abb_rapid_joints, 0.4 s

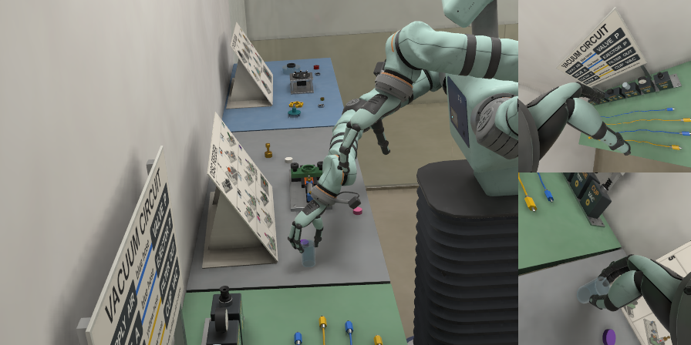R joints 81 -1 -72 64 59 -80 87, 500 195 61, 0 0 -100, 92 39 0, 27, tips 13 19 104, 20 59 105, 5 58 105. L joints 39 132 -20 98 -97 84 -163, 401 521 441, 0 0 -100, -82 -57 0, 81, tips 13 10 103, 18 -89 104, 3 -90 105. Torso joints 242. Base. Camera 530 1565 922, 5 -90 -43, -100 -2 -7
T_ROB_R: MoveAbsJ [81.4,-0.8,-72.4,64.3,58.9,-79.7,87.4], vmax, fine, tool0;
T_ROB_R: g_MoveTo 26.9;
T_ROB_R: Set_thumb [13.1,19.0,104.3];
T_ROB_R: Set_index [19.8,59.1,105.1];
T_ROB_R: Set_middle [5.0,57.9,105.1];
T_ROB_L: MoveAbsJ [38.5,132.5,-19.6,97.7,-97.3,84.2,-163.3], vmax, fine, tool0;
T_ROB_L: g_MoveTo 80.6;
T_ROB_L: Set_thumb [12.8,10.3,103.3];
T_ROB_L: Set_index [17.8,-89.0,104.3];
T_ROB_L: Set_middle [3.4,-89.5,105.3];
Set_torso [241.8];
Set_base [0.0,0.0,0.0];

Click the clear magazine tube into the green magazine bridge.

T_ROB_R: MoveAbsJ [82.8,9.8,-67.9,80.8,66.8,-91.7,92.2], vmax, fine, tool0;
T_ROB_R: g_MoveTo 11.8;
T_ROB_R: Set_thumb [14.6,40.3,97.7];
T_ROB_R: Set_index [18.9,48.7,102.2];
T_ROB_R: Set_middle [5.0,47.5,101.1];
T_ROB_L: MoveAbsJ [38.5,132.6,-19.4,97.8,-97.4,84.3,-163.2], vmax, fine, tool0;
T_ROB_L: Set_thumb [12.7,10.3,103.3];
Set_base [0.2,0.1,0.0];
